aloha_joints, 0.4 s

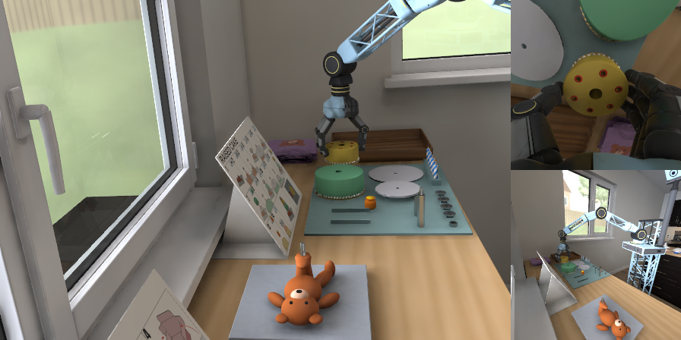R joints 9 62 -5 63 6 54 -48, 909 -179 886, 2 0 -100, 84 54 2, 106, tips 0 -66 176, 30 57 178, 0 63 178, -30 57 178. Torso joints 557. Camera 235 1447 1398, 51 -81 -31, -86 -51 -9
[0.166, 1.082, -0.088, 1.106, 0.106, 0.941, -0.843, 0.70, 0.000, -0.066, 0.176, 0.030, 0.057, 0.178, 0.000, 0.063, 0.178, -0.030, 0.057, 0.178, 0.557]

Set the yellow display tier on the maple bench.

[0.049, 0.949, -0.140, 1.306, 0.152, 0.887, -0.571, 0.60, 0.000, -0.051, 0.176, 0.030, 0.052, 0.178, 0.000, 0.050, 0.178, -0.030, 0.052, 0.178, 0.556]
